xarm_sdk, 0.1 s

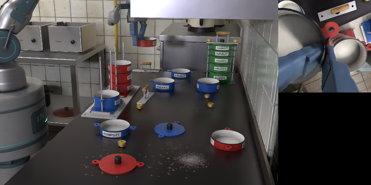R 524 334 240, 7 -10 -99, -72 -70 2, 4. Base. Camera 736 -1196 505, -12 94 -32, 99 13 0
arm.set_servo_cartesian([524.1, 334.0, 240.1, 179.0, -6.6, -45.8])
arm.set_gripper_position(34)
base.move(0.0, 0.0, 0.0)

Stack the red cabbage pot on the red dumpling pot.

arm.set_servo_cartesian([518.6, 297.4, 263.8, 179.6, -6.5, -46.4])
arm.set_gripper_position(0)
base.move(0.0, 0.1, 0.0)
